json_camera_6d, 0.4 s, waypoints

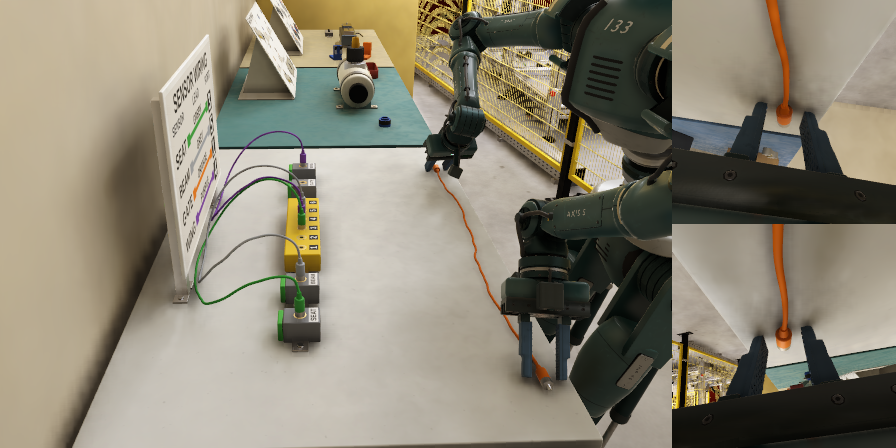R 248 -143 1505, -16 37 92, -98 8 -20, 35. L 282 198 834, -9 96 -25, 99 6 -11, 35. Base. Camera 568, 0 -89 -45
{"right": {"position": [0.248, -0.143, 1.505], "rotation": [0.147, 0.927, -0.345, -0.976, 0.079, -0.202], "gripper": 0.035}, "left": {"position": [0.282, 0.198, 0.834], "rotation": [0.088, 0.260, 0.961, 0.992, 0.060, -0.107], "gripper": 0.035}, "base": [0.000, 0.000, 0.000]}

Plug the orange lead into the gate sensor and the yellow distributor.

{"right": {"position": [0.248, -0.140, 1.507], "rotation": [0.146, 0.920, -0.363, -0.976, 0.075, -0.204], "gripper": 0.002}, "left": {"position": [0.282, 0.199, 0.835], "rotation": [0.086, 0.253, 0.964, 0.992, 0.064, -0.105], "gripper": 0.002}, "base": [0.000, 0.000, 0.000]}
